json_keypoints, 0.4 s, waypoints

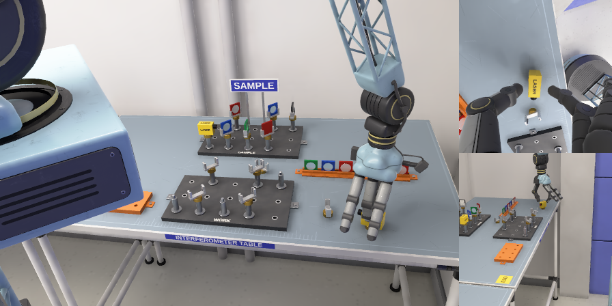R 738 132 70, -5 -2 -100, -85 -53 5, 49, tips 0 -37 176, 30 124 157, 0 35 178, -30 125 157. Base. Camera 131 -454 737, 33 79 -52, 90 -43 -10
{"arm": {"points": [743.5, 135.1, 190.0, 767.1, 150.3, 68.4, 708.7, 114.2, 72.0], "thumb": [0.0, -37.1, 175.6], "index": [30.3, 124.5, 156.8], "middle": [0.0, 35.0, 177.7], "ring": [-30.3, 124.7, 157.0]}, "base": [0.0, 0.0, 0.000]}

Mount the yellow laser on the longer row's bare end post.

{"arm": {"points": [743.8, 134.8, 176.4, 762.6, 146.9, 55.1, 714.3, 117.0, 57.9], "thumb": [0.0, -30.5, 175.6], "index": [30.3, 123.8, 157.6], "middle": [0.0, 28.6, 177.7], "ring": [-30.3, 124.7, 157.1]}, "base": [0.2, 0.0, 0.000]}
